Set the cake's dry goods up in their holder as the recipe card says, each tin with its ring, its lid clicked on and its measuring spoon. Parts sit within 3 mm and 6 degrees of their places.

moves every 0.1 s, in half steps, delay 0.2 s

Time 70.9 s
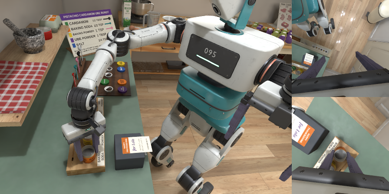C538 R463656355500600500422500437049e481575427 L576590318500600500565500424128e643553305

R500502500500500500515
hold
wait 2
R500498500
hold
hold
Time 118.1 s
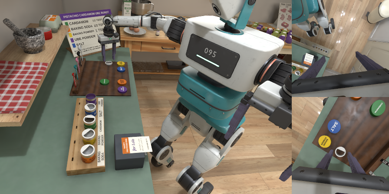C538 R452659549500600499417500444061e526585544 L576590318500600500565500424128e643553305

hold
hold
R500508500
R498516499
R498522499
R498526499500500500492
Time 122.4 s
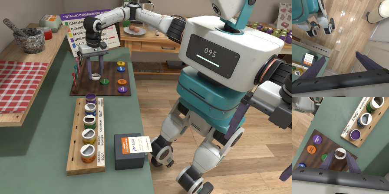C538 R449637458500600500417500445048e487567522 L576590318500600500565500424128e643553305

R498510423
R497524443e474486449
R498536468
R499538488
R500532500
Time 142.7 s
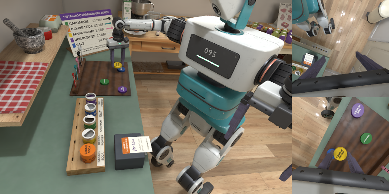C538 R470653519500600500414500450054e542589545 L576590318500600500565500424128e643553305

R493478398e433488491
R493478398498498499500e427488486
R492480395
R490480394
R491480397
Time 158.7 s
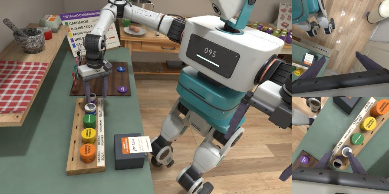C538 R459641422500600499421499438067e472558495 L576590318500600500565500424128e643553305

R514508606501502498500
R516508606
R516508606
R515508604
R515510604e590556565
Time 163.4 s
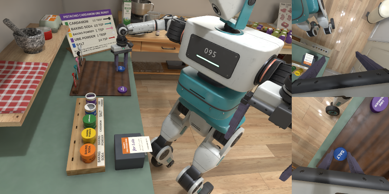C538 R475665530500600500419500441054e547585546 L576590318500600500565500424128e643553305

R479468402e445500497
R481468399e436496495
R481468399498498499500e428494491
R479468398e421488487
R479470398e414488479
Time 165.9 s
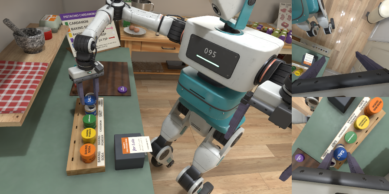C538 R452641414500600500423500437054e470558485 L576590318500600500565500424128e643553305

hold
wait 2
R500514500
R500528500
R500532500
R501530498
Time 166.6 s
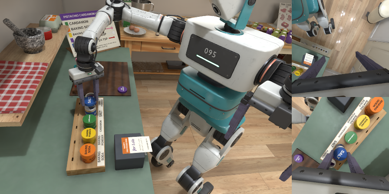C538 R452643414500600500423500437054e469559485 L576590318500600500565500424128e643553305

R500526500
R500520500
R500516500
R500516500
R500514500
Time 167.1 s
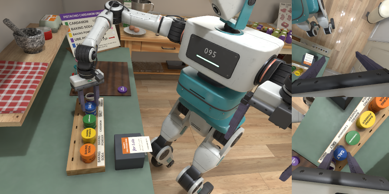C538 R452651414500600500423500437054e469562484 L576590318500600500565500424128e643553305

hold
hold
R500508500500500500514
R500502500500500500513
hold
hold
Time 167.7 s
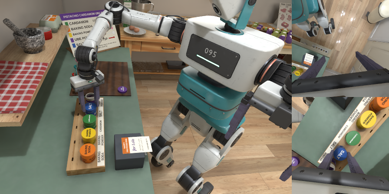C538 R452651414500600500423500437054e469563484 L576590318500600500565500424128e643553305

hold
hold
hold
hold
R500484500e502486501
R500468504
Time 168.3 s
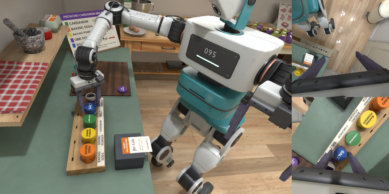C538 R452651414500600500423500437067e469563484 L576590318500600500565500424128e643553305

R510458521
R521456542
R535472569
R544492587
R549506594
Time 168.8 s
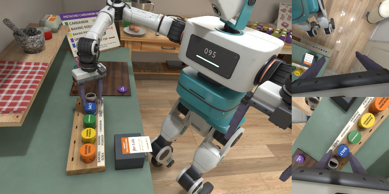C538 R454643418500600500423500437067e471559490 L576590318500600500565500424128e643553305

R551514595
R549518594
R549520594501502498500
R549522594
R547524593
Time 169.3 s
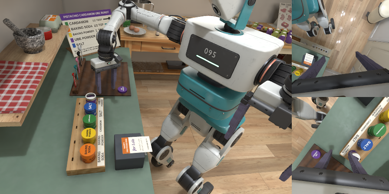C538 R467644444499600499423499437067e483566517 L576590318500600500565500424128e643553305

R545530589e598546572
R543534584e600542559
R535538564
R524540546
R513532524
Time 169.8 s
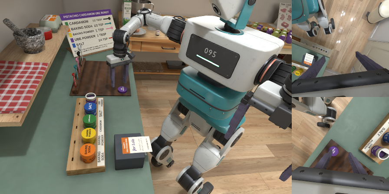C538 R480652469500600499422499437067e509578538 L576590318500600500565500424128e643553305

R504522509
R501512503
hold
hold
hold
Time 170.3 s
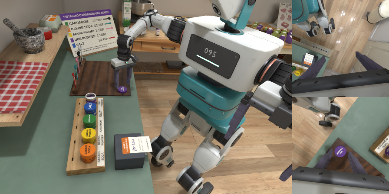C538 R483659475500600500422500437067e516579542 L576590318500600500565500424128e643553305

R498500499
hold
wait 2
R500510500
R500520500
R500528500
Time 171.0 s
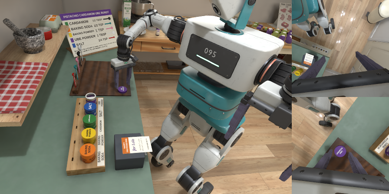C538 R483659475500600500422500437067e516579542 L576590318500600500565500424128e643553305

R500532500500500500492e483486494
R498526499e484482496
R498516499e488488496
R500506500e495494497
R500502500
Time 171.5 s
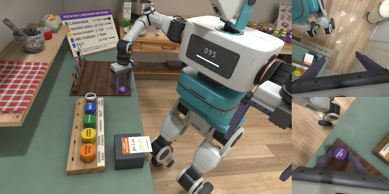C538 R483666475501600500422500437067e512576540 L576590318500600500565500424128e643553305

hold
R500500500500500500460
R502500501500500500460
R500500500500500500490
R500500500500500500490
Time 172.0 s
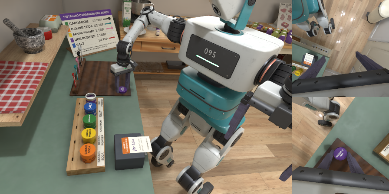C538 R483667475500600500422500437054e512575540 L576590318500600500565500424128e643553305

R500500500500500500490
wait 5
R499486497
R496470494
R481452479
R466438461
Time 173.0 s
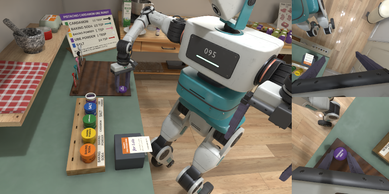C538 R483665475500600500422500437054e512575540 L576590318500600500565500424128e643553305

R454434445500498500500
R448436438500496500500
R445438436
R442440433500498500500
R440444432500496500500
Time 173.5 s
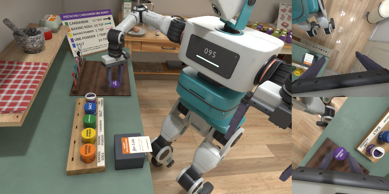C538 R472648462500600500423500436054e500573533 L576590318500600500565500424128e643553305

R440448432e440468432
R441454430499498502500e446464433
R440464432499498502500e454464432
R447492440499498502500
R457516452499498502500
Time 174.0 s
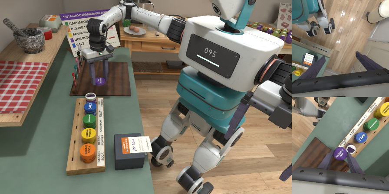C538 R455634443501600500425501434054e482565515 L576590318500600500565500424128e643553305

R474534471
R490542488
R498534499
R500520500
hold
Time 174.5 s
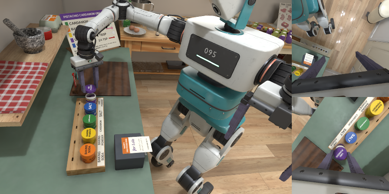C538 R448640434501600500425500433054e475563503 L576590318500600500565500424128e643553305

R500504500
hold
hold
hold
R500512500
R500526500
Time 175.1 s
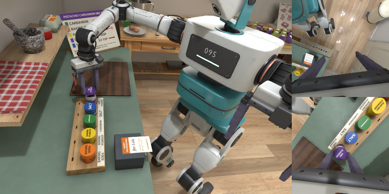C538 R448642434500600500425500433054e475563503 L576590318500600500565500424128e643553305

R499532502
R500530500
R500524500
R500522500
R500518500
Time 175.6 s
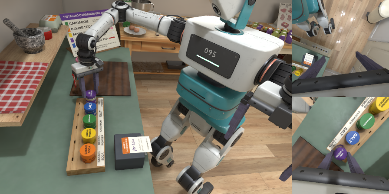C538 R447648434500600500425500433054e474565502 L576590318500600500565500424128e643553305

R500516500
hold
hold
hold
hold
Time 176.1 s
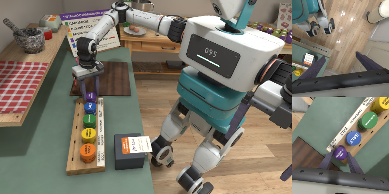C538 R448651434500600500425500433054e474566502 L576590318500600500565500424128e643553305

R500508500500500500515
R500502500500500500513
hold
hold
R500500500
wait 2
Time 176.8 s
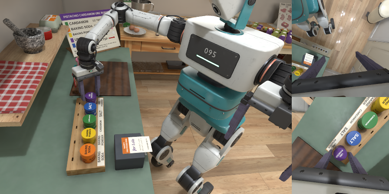C538 R448651434500600500425500433067e474566502 L576590318500600500565500424128e643553305

hold
R500486500
R498470504497502501460
R496462513497508501500
R493460523495516502500
R491470527489524504500
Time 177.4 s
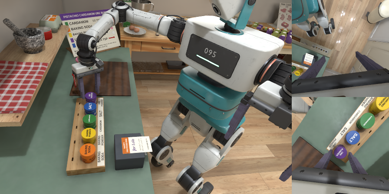C538 R447647434500600499424499434065e475565503 L576590318500600500565500424128e643553305

R492482525487530504500
R490490524489534504500
R490494524489534504500
R490496524487532504500
R492494525487532504500
